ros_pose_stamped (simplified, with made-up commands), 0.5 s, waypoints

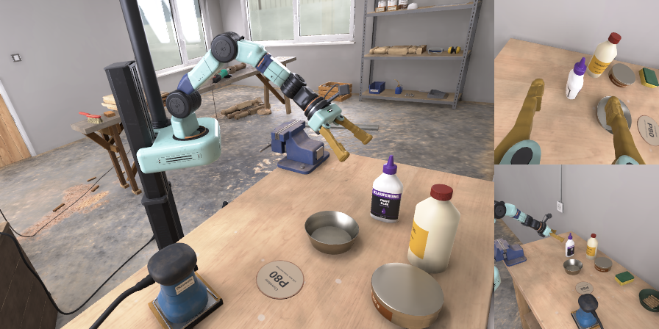R 486 -270 176, 51 -62 -59, -77 -64 0, 100. Camera 198 -920 502, 3 89 -46, 99 -9 -12
pose: {position: {x: 0.4857, y: -0.2695, z: 0.1759}, orientation: {x: 0.807, y: -0.381, z: 0.408, w: 0.191}}
gripper: {position: 0.1000}

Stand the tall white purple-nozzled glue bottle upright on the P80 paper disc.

pose: {position: {x: 0.5333, y: -0.3300, z: 0.0897}, orientation: {x: 0.816, y: -0.361, z: 0.414, w: 0.179}}
